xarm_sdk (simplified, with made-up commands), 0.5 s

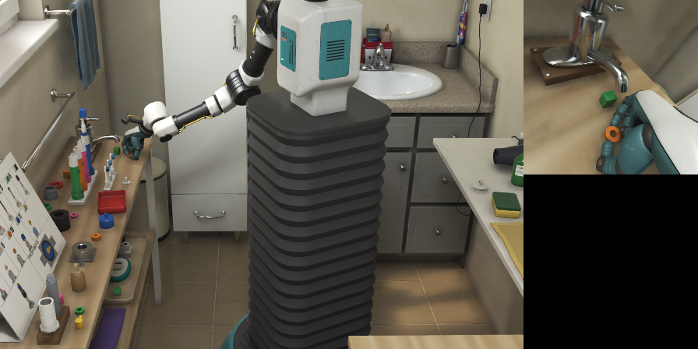R 371 -606 -5, 26 4 -97, 17 -99 0, 12, tips 18 27 106, 18 63 108, 6 44 74, -10 40 66, -21 39 60. Base. Camera 944 1603 1040, -40 -80 -44, -90 44 0
arm.set_servo_cartesian([371.1, -606.4, -4.7, -180.0, -15.0, 9.5])
arm.set_gripper_position(105)
arm.move_thumb(17.5, 26.7, 105.7)
arm.move_index(18.1, 63.4, 107.5)
arm.move_middle(6.1, 43.6, 74.0)
arm.move_ring(-9.8, 40.1, 66.1)
arm.move_little(-21.3, 39.0, 59.7)
base.move(0.0, 0.0, 0.0)

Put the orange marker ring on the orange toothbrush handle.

arm.set_servo_cartesian([370.2, -606.4, -5.4, -180.1, -15.0, 9.2])
arm.set_gripper_position(0)
arm.move_thumb(17.5, 31.8, 104.6)
arm.move_index(18.9, 57.6, 105.4)
arm.move_middle(6.1, 43.6, 71.4)
arm.move_ring(-9.8, 40.2, 63.6)
arm.move_little(-20.8, 39.0, 57.2)
base.move(0.0, 0.1, 0.0)
